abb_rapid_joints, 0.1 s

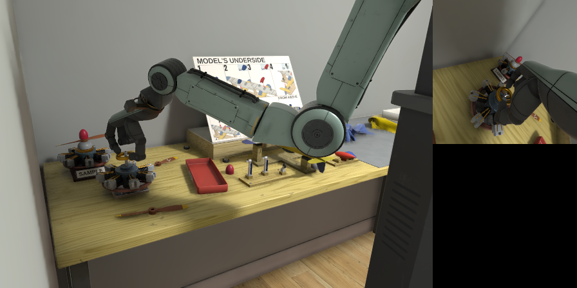R joints -57 11 100 -11 -70 18, 419 479 892, 5 6 -100, 77 63 8, 25, tips 22 26 129, 22 86 131, 8 54 76, -14 52 68. Torso joints 706. Camera -414 446 1196, 92 -23 -31, -24 -97 2
MoveAbsJ [-56.6,10.7,99.7,-11.3,-70.4,17.8], vmax, fine, tool0;
g_MoveTo 25.1;
Set_thumb [22.3,25.9,128.8];
Set_index [22.1,86.1,131.3];
Set_middle [8.0,54.1,75.8];
Set_ring [-13.5,52.0,68.2];
Set_torso [705.8];

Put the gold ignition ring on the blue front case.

MoveAbsJ [-56.6,10.3,97.5,-11.3,-67.8,18.3], vmax, fine, tool0;
g_MoveTo 9.9;
Set_thumb [22.3,37.8,125.8];
Set_index [24.3,72.2,125.2];
Set_middle [8.0,54.2,75.7];
Set_ring [-13.5,52.0,68.1];
